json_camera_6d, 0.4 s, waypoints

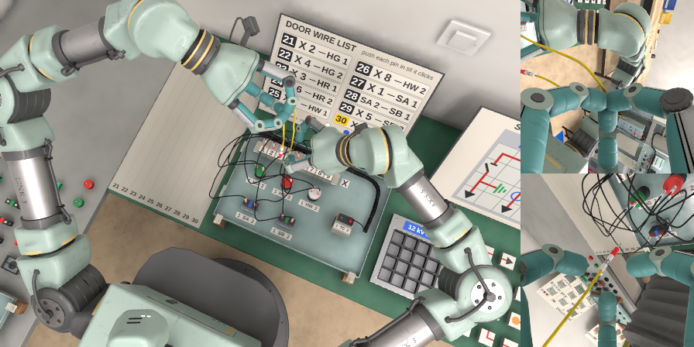R 81 -47 927, -54 -3 84, 2 100 4, 39, tips 0 -28 133, 23 14 132, -23 14 132. L 44 -94 675, 78 47 42, 63 -53 -57, 0, tips 0 6 134, 6 -4 134, -6 -3 134. Base. Camera 1196, 0 -27 -96
{"right": {"position": [0.081, -0.047, 0.927], "rotation": [0.842, -0.041, 0.538, 0.020, 0.999, 0.045], "gripper": 0.039, "thumb": [0.000, -0.028, 0.133], "index": [0.023, 0.014, 0.132], "middle": [-0.023, 0.014, 0.132]}, "left": {"position": [0.044, -0.094, 0.675], "rotation": [0.048, -0.708, 0.705, 0.626, -0.528, -0.573], "gripper": 0.000, "thumb": [0.000, 0.006, 0.134], "index": [0.006, -0.004, 0.134], "middle": [-0.006, -0.003, 0.134]}, "base": [0.000, 0.000, 0.000]}

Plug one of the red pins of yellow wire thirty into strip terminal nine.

{"right": {"position": [0.063, -0.049, 0.953], "rotation": [0.842, -0.048, 0.537, 0.021, 0.998, 0.057], "gripper": 0.024, "thumb": [0.000, -0.024, 0.132], "index": [0.018, 0.011, 0.130], "middle": [-0.018, 0.010, 0.131]}, "left": {"position": [0.044, -0.094, 0.675], "rotation": [0.048, -0.708, 0.705, 0.626, -0.528, -0.573], "gripper": 0.000, "thumb": [0.000, 0.001, 0.130], "index": [0.001, 0.000, 0.129], "middle": [0.001, 0.000, 0.129]}, "base": [0.000, 0.000, 0.000]}
